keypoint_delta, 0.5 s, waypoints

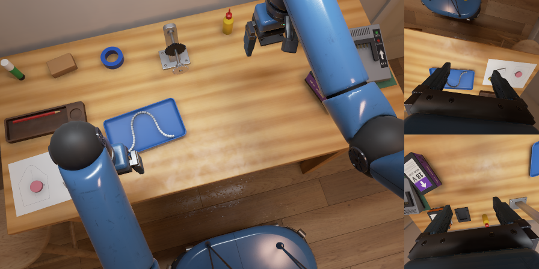R 151 669 419, 0 100 0, -97 0 -25, 94. L -188 702 128, 0 100 0, -97 0 -25, 94. Camera 851, -1 96 29, 100 1 0

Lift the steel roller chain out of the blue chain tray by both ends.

R488508488450503466523495516 L494506507558503501468494514
